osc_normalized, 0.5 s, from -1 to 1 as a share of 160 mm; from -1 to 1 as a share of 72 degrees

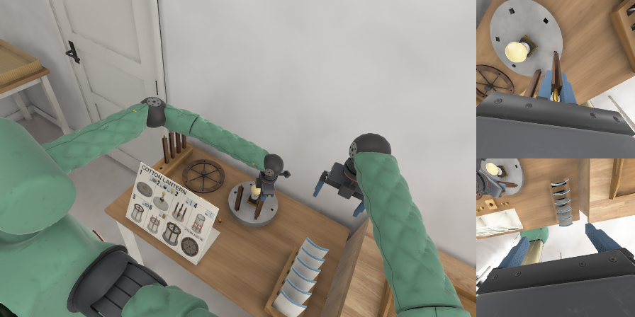R 569 -551 1350, 0 0 -100, 0 -100 0, 110. L 726 -306 994, 0 0 -100, -83 -56 0, 15. Base. Camera 2 -463 1981, 63 26 -73, 49 -86 11

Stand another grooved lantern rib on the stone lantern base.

[0.001, -0.002, -0.001, 0.000, 0.000, 0.000, -1.00, -0.003, -0.001, -0.058, 0.000, 0.000, 0.000, 1.00, 0.000, 0.000, 0.000]
